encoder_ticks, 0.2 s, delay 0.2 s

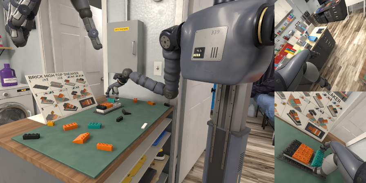R joints -22 14 66 111 23 -72 14, 205 -654 83, 9 -1 -100, 41 -91 5, 59, tips 15 10 125, 23 84 126, 7 85 125, -10 43 57, -22 42 51. L joints 88 21 -65 91 54 -98 60, 607 53 398, 0 0 -100, -100 0 0, 96, tips 15 12 123, 21 -106 124, 4 -106 125, -13 -107 122, -28 -104 102. Torso joints 828. Base. Camera 651 352 371, -54 -82 -21, -84 54 2
1798,2210,2795,3310,2309,1227,2210,59,15,10,125,23,84,126,7,85,125,-10,43,57,-22,42,51,3052,2288,1305,3087,2664,936,2728,96,15,12,123,21,-106,124,4,-106,125,-13,-107,122,-28,-104,102,828,0,0,2048

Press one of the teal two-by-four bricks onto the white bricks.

1799,2212,2791,3295,2323,1243,2196,45,16,19,124,23,79,125,6,81,125,-10,43,56,-21,41,52,3052,2288,1304,3087,2664,936,2728,96,15,12,123,21,-106,124,4,-106,125,-13,-107,122,-28,-104,102,828,0,0,2048
